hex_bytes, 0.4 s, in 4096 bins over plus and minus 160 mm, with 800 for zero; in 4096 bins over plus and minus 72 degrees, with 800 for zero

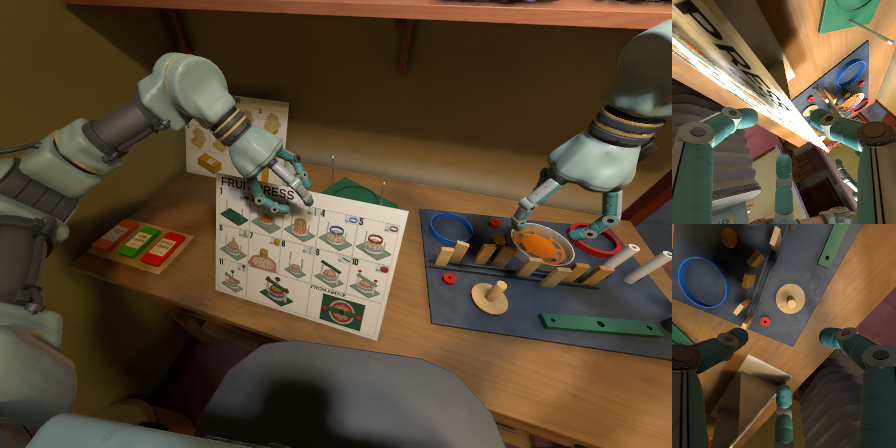R 356 303 304, -1 100 0, -25 0 -97, 80, tips 0 -48 147, 41 24 147, -41 24 147. L -74 318 379, 57 82 -7, 29 -12 95, 59, tips 0 38 147, 33 -19 147, -33 -19 146. Base. Head 8 46. Camera 586, 0 72 69, 100 0 0

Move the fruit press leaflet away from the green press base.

8008008008008008006FE8008008008008008008008008008447F5851800800800955800800800800800800800800800800800800800800
